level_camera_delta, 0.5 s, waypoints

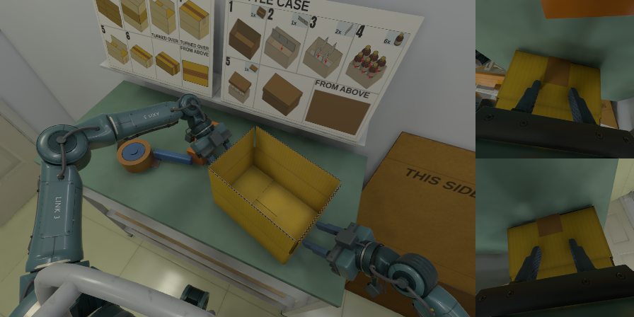R 184 602 187, -58 62 53, -69 -1 -73, 50. L -32 602 393, 54 67 -50, 68 0 73, 51. Base. Camera 679, -1 82 57, 100 1 0

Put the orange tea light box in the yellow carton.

R530448472501476483499 L469460525512520503529 B500500500
